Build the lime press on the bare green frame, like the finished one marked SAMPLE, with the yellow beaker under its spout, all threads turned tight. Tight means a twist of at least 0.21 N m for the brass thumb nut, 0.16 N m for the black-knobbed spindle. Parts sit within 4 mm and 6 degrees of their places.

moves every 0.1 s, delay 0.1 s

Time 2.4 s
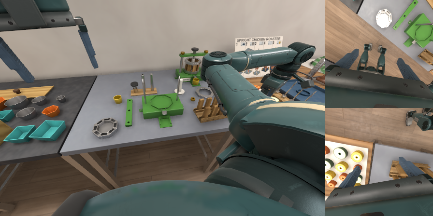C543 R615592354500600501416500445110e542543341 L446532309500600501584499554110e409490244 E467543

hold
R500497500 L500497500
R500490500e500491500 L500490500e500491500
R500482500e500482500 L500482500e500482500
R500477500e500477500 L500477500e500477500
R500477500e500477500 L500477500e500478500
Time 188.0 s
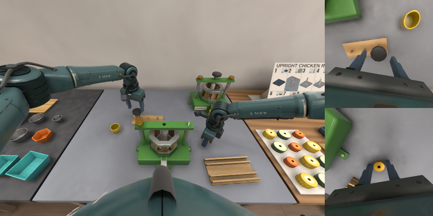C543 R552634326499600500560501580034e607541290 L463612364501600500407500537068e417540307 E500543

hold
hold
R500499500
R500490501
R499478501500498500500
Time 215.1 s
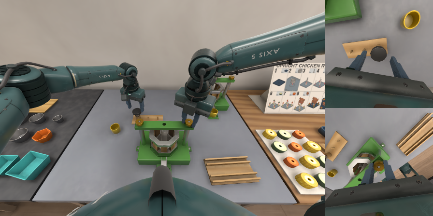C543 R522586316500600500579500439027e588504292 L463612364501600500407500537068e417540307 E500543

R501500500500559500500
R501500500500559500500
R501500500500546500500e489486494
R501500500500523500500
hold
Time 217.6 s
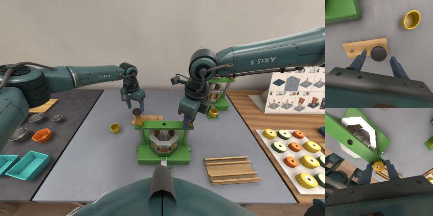C543 R523586316500600500550500586039e592513294 L463612364501600500407500537068e417540307 E500543

R500500500500441500500
R500500500500441500500
R500500500500440500500e504508501
R500500500500441501500
R500500500500441500500
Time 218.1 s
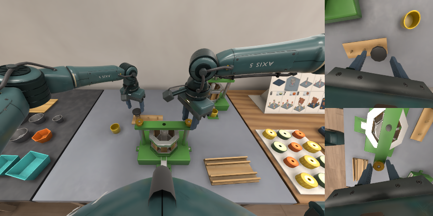C543 R523586316500600500446500584039e594518296 L463612364501600500407500537068e417540307 E500543

R500500500500444500461e501507502
R500500500499464500500
hold
hold
R501500500500504500500
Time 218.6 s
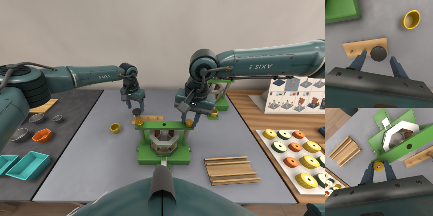C543 R522586316500600499406500535029e595521296 L463612364501600500407500537068e417540307 E500543

R501501500500524500500
R501501500500545499500
R500501500500556499500e497490498
R500501500500558499500
R500501500500558499500
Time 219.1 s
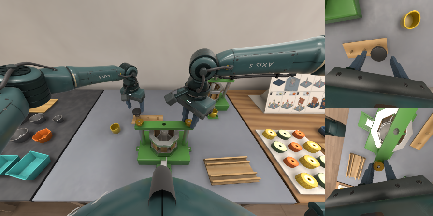C543 R522586317500600499448500585029e594519296 L463612364500600500407500537068e417540307 E500543

R501501500500557500500e497491498
R500501500500557500500
R500501500500557499500
R500501500500558499500e495489498
R500501500500558500500
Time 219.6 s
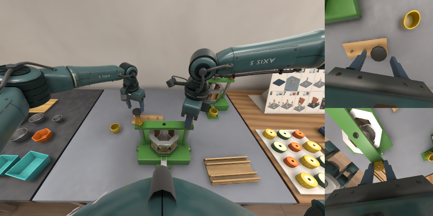C543 R522586316500600499549501587029e593514295 L463612364501600500407500537068e417540307 E500543

R501501500500558500500
R501501500500555499500e495488497
R501500500500542499500
R501500500500529499500
R501500500500522499500
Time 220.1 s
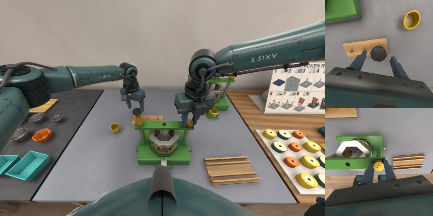C543 R522586316500600499599501514029e591509293 L463612364501600500407500537068e417540307 E500543

R501500500500520499500
R501500500500520499500
R501500500500520499500
R501500500500520499500
R501500500500521499500
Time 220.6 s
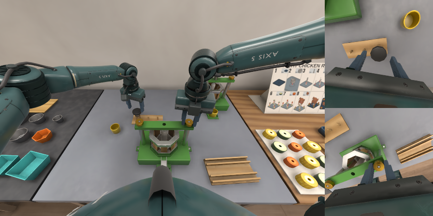C543 R522586316499600499597500476029e590507293 L463612364501600500407500537068e417540307 E500543

R501500500500521499500e496492498
R500500500500496500500
hold
hold
hold
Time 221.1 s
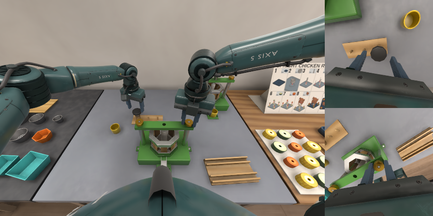C543 R522586316500600499595500469029e589506292 L463612364501600500407500537068e417540307 E500543

hold
R500500500500503500500
R500500500500505500500
R500500500500504500500
hold
hold
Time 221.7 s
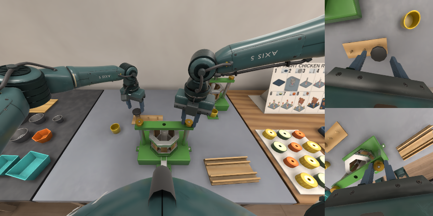C543 R522586316500600499593500464029e589506292 L463612364501600500407500537068e417540307 E500543

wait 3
R500501499
hold
hold
R500501500500509500500
R500501500500516500500
R500501500500513500500
hold
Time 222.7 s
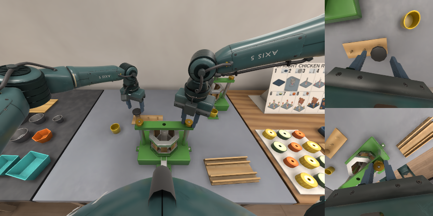C543 R522586316500600500587500451028e589505292 L463612364501600500407500537068e417540307 E500543

hold
R500501500500508500500
R500501500500516500500
R500500500500512500500
hold
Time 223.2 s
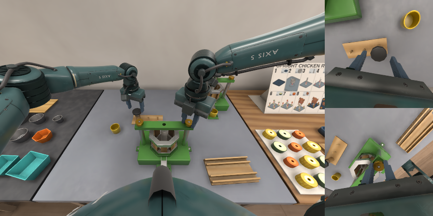C543 R522586316499600500578500438027e588504292 L463612364501600500407500537068e417540307 E500543

R501500500500501500500
hold
R501500500500502500500
R500500500500510500500
R500500500500516500500
R501500500500512500500
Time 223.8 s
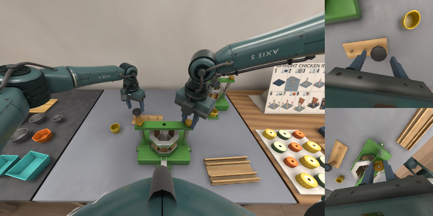C543 R522586316499600500572500430027e588504292 L463612364501600500407500537068e417540307 E500543

R501500500500506500500
hold
hold
R500500500500501500514
hold
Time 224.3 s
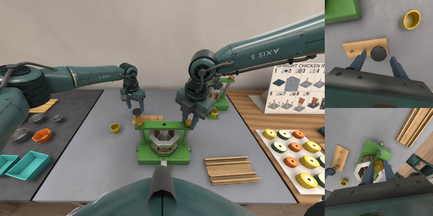C543 R522586316499600500567500426027e588503291 L463612364501600500407500537068e417540307 E500543

hold
R500500500
hold
hold
L500508500
L500516500
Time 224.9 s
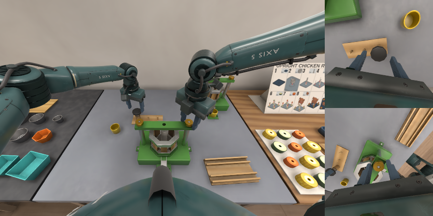C543 R522586316499600500566500425041e588503291 L463612364501600500407500537068e417540307 E500543

L500518500
L500515500
L500509500
hold
hold
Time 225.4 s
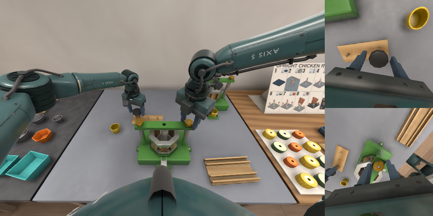C543 R522586316499600500566500425041e588503291 L463620364500600500407500537068e418544307 E500543

hold
L500499500500500500460
L499500500500500500460
L500500500500500500460
L500500500500500500460
L500500500500500500490
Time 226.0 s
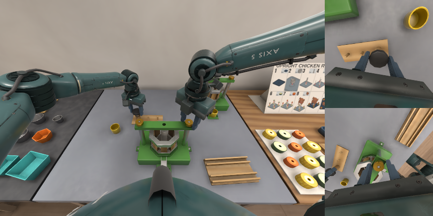C543 R522586316499600500566500425041e588503291 L463619364500600500407500537051e418544307 E500543

L500500500500500500490
R500495500 L500495500500500500490
R501486499 L500487500
R510481496500495500500 L500477499500499500500
R525481491500486501500 L502468496500498500500
R542487486500477500500 L509461490500492500500
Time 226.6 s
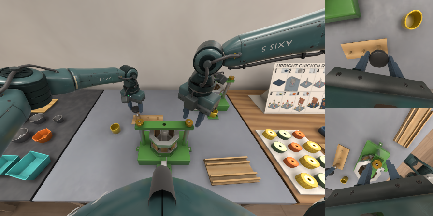C543 R525580315499600500570500429041e590502289 L463613364500600500407500536051e417541307 E500543

R556495482500469500500 L517458480500482500500
R560501480500467500500 L523458471499474500500
R556505481500469499500e547526458 L527460466499470500500
R545505485500474499500e534523464 L530462464499468500500
R529504491500483499500 L531464462499466500500
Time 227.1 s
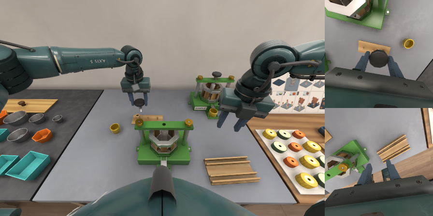C543 R553579306499600500597501476041e616511270 L474591350501600501400501496051e414528305 E500543

R516503495500491499500 L532466461500465500500e510471495
L532468460500465500500e513469494
R501500499500499500500 L532471459499464500500
L532475460499464500500
L530483464499467500500
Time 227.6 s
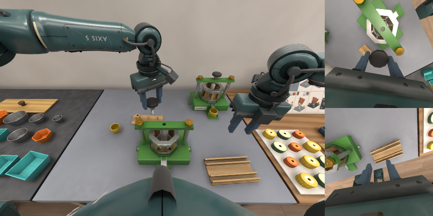C543 R560580304499600500599501488041e622517262 L491573329501600501423501436051e420513302 E500543

L525492470499472499500
L517502480500481499500
R500500501 L508509491500490500500
L503510497
L500506500
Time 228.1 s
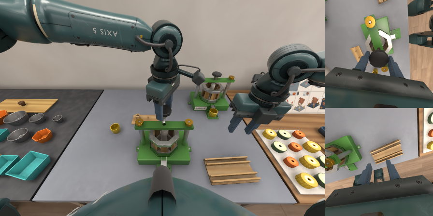C543 R560580304499600500599501488041e622517262 L501573317501600500451501413051e427506301 E500543

hold
hold
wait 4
L500501500
L501503500
L501504499
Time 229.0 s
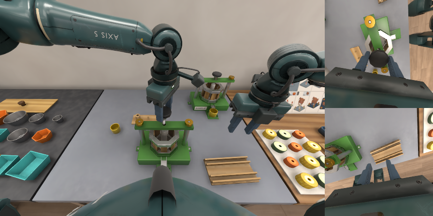C543 R560580304499600500599501488041e622517262 L500574317501600500451501413051e428507301 E500543

L500505500
L500505500
L500505500
L500505499
L500506499
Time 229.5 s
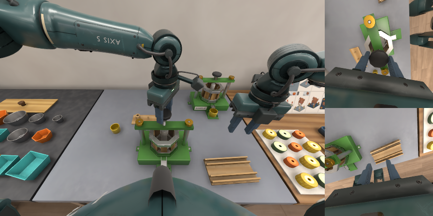C543 R560580304499600500599501488041e622517262 L501576317501600500451501413051e428508302 E500543

L500505500
L500505500
L500504500
hold
hold
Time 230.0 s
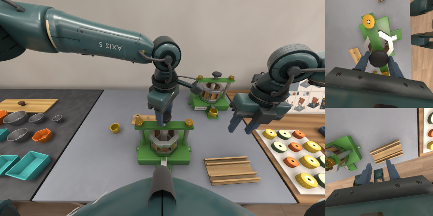C543 R560580304499600500599501488041e622517262 L501579317501600500451501413051e428509302 E500543

L500501500500524500500
L500501500500549500500
L500501500500559500500
L500501500500560500500
L500501500500560499500
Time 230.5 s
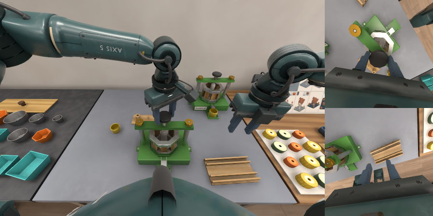C543 R560580304499600500599501488041e622517262 L501579317501600500412501453051e427513304 E500543

L500501500500559499500
L501501500500560500500e499509503
L501501500500560499500
L501501500500560499500
L501501500500559499500
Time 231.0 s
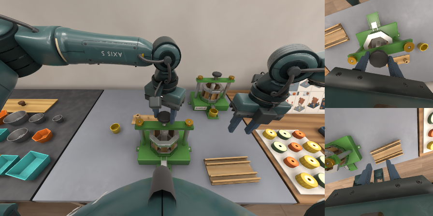C543 R560580304499600500599501488041e623517262 L500579317500600500418500557051e426519306 E500543

L501501500500559499500
L502501500500560499500
L502501500500560499500e500508502
L502501499500559499500
L502501499500560499500
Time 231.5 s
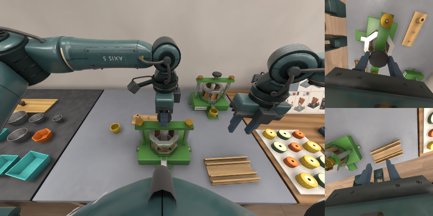C543 R560580304499600500599501488041e623517262 L500580317500600500513500599051e426525307 E500543

L502501499500560499500
L502501499500560499500
L502501499500560500500
L501501498500560500500e500506501
L501501498500560499500
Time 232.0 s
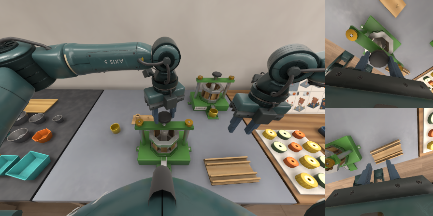C543 R560580304499600500599501488041e622517262 L500580318500600501595500532051e426529308 E500543

L501501498500559500500
L501501498500560500500
L501500498500560500500
L501500498500556500500
L500500498500535500500
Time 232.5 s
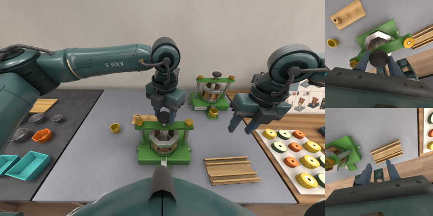C543 R560580304499600500599501488041e622517262 L501580318501600501572500430051e426533309 E500543

L500500499500513500500
Le501498500
hold
hold
L500501499500500500510
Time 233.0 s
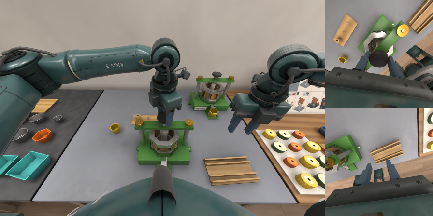C543 R560580304499600500599501488041e622517262 L501580318501600501546500411051e426533309 E500543

L500501499500500500509
hold
hold
L500500500500496500500
L500499500499476500500
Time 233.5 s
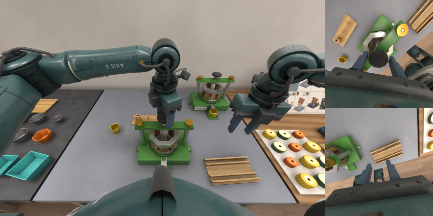C543 R560580304499600500599501488041e622517262 L501580317501600501546500411060e426534309 E500543

L500499500499455500500
L500500500500445500500
L500500500500444500500e501492499
L500500500500444500500
L500500500500444500500
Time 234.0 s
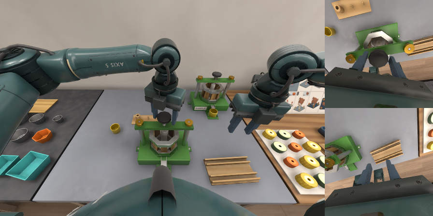C543 R560580304499600500599501488041e622517262 L501580317501600500594499467060e426531309 E500543

L500500500500443500500
L500500500500444500500
L500500500499444500500e500491498
L500500500499444500500
L500500500500443500500
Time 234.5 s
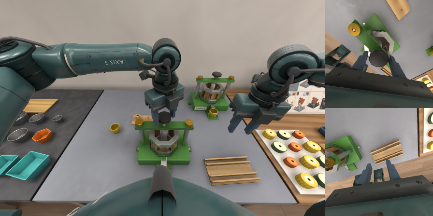C543 R560580304499600500599501488041e622517262 L501580317500600500576500565060e426528308 E500543

L500500500500443500500
L500500500500444500500
L500500500500443500500
L500500500500443500500
L500500500500444500500e500489497
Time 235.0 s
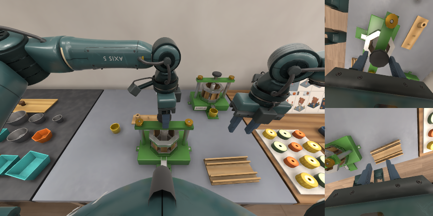C543 R560580304499600500599501488041e622517262 L501580317501600500481500598060e426524307 E500543

L500500500500444500500
L500499500500444500500
L500500500500443500500
L500500500500443500500
L500500500499444500500
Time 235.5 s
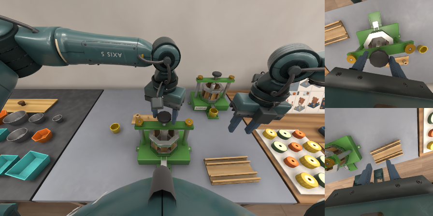C543 R560580304499600500599501488041e622517262 L501580317501600500406501533060e426518306 E500543

L500500500499444500500
L500500500500444500500e503486496
L500500500500447500460
L500500499500467500460
L500500500500488500460
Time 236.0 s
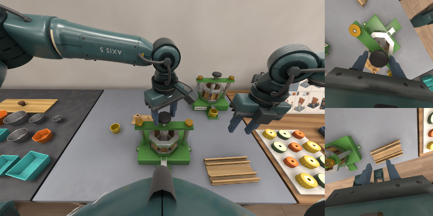C543 R560580304499600500599501488041e622517263 L501580317501600500423501436055e427513304 E500543

L500500500500498500490
L500500500500504500490
L500500500500524500490
L500500500500545500500
L500500500500555500500
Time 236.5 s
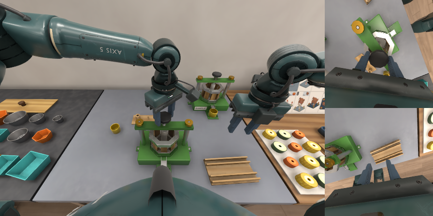C543 R560580304499600500599501488041e622517263 L501580317501600500420501439051e427513304 E500543

L500500500500557500500
L500500500500557500500
L501500500500558500500
L501500500500558500500e500507502
L501500500501558500500
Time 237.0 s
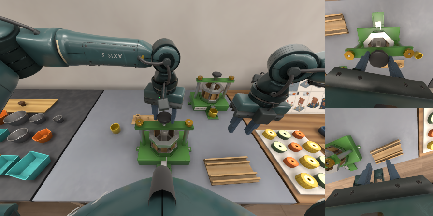C543 R560580304499600500599501488041e622517262 L500580317501600500408501538051e426520306 E500543

L501500500501557500500
L501500500500557500500
L501500500500558500500
L501500500500558499500
L502500499500558499500
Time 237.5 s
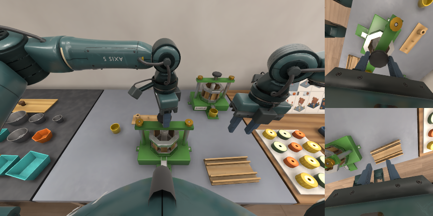C543 R560580304499600500599501488041e623517262 L500580317500600500488500599051e426524307 E500543

L502500499500558499500e500505501
L502500499500558499500
L502500499501557499500
L501500499500558499500
L501500499500558499500
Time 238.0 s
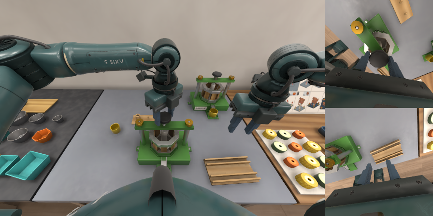C543 R560580304499600500599501488041e622517262 L500580317500600500581500558051e426528308 E500543

L501500499501558499500
L501500499500558499500
L501500498500558499500
L501500498500558499500e499503500
L501500499500557499500
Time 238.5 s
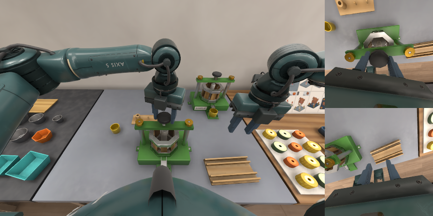C543 R560580304499600500599501488041e622517262 L500581317500600501590500456051e426532309 E500543

L501500499500554500500
L500500499500534500500
hold
L500500499500502500500
hold
